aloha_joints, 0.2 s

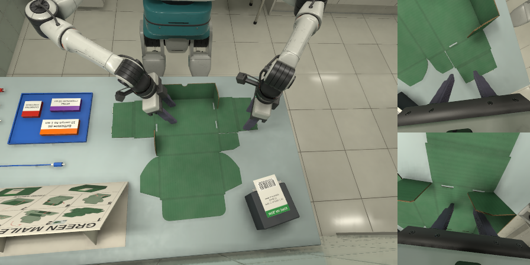R joints 88 32 -92 88 -76 66 -39, 502 -37 19, -1 43 -90, -100 -3 0, 60. L joints 104 31 -107 67 -73 89 -74, 562 232 71, -6 0 -100, -95 31 5, 60. Torso joints 275. Base. Camera 923 -36 781, -40 11 -91, 7 99 9
[1.822, 0.540, -1.867, 1.172, -1.272, 1.552, -1.300, 0.47, 1.529, 0.555, -1.601, 1.539, -1.329, 1.157, -0.676, 0.47, 0.275, 0.000, 0.000, 0.000]

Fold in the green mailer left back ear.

[1.747, 0.477, -1.880, 1.037, -1.307, 1.516, -1.397, 0.47, 1.515, 0.548, -1.614, 1.533, -1.345, 1.145, -0.679, 0.47, 0.274, 0.000, 0.000, 0.000]
